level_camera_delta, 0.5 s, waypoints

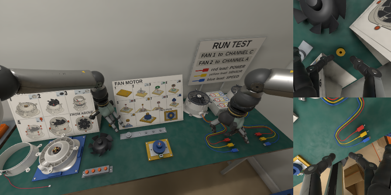R 362 524 319, 1 100 -1, 94 -1 -34, 34, tips 0 -27 145, 23 102 129, 0 25 147, -23 102 129. L -230 605 451, 1 100 0, -77 1 64, 40, tips 0 30 145, 23 -103 129, 0 -28 147, -23 -103 129. Base. Camera 656, 0 68 74, 100 0 0

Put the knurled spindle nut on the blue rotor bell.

R500500500500500500501t500499500i500500500m500500500r500500500 L503532494500500500499t500500499i500500500m500500500r500500500 B500500500
